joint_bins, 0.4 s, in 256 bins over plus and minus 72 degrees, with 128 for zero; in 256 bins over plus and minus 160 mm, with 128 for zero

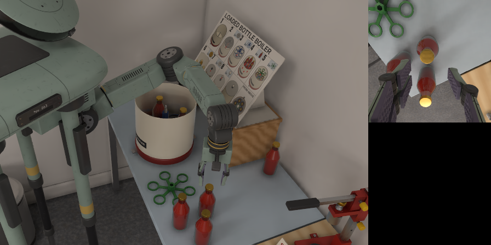R joints 22 109 81 102 69 94 24, 342 -468 943, 0 0 -100, 50 -87 0, 55. Torso joints 610. Base. Camera -390 -830 1810, 65 43 -63, 59 -81 6

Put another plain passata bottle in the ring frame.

124 124 133 134 133 123 127 81 128 128 128 128
